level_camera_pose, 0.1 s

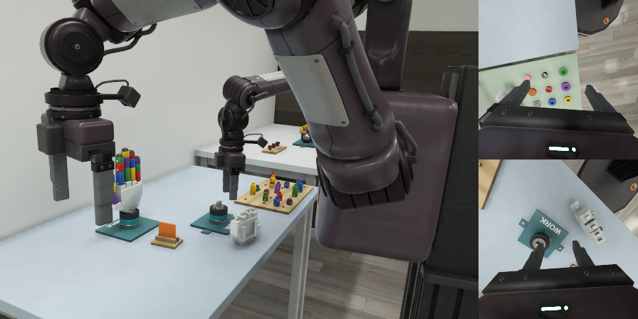R -11 347 1014, 0 100 0, 31 0 -95, 56. L -212 196 497, 0 100 0, 76 0 -65, 110. Base. Camera 466, 1 24 97, 100 -5 0
R497587503500600500531500405056 L447549374500600500576500435110 B500500500

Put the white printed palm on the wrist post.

R500585498500600500553500415054
